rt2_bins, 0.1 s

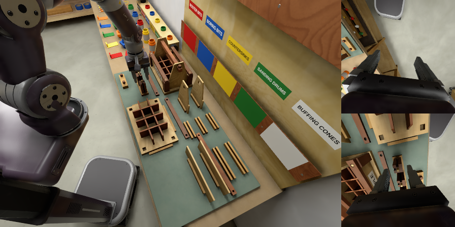R 419 -294 127, -1 0 -100, -48 88 0, 48. L 376 174 300, 0 0 -100, 0 100 0, 94. Base. Camera -134 -513 679, 55 7 -83, 13 -99 0

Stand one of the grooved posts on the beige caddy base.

0 128 128 126 128 128 128 124 128 128 128 128 128 128 0 128 128 128
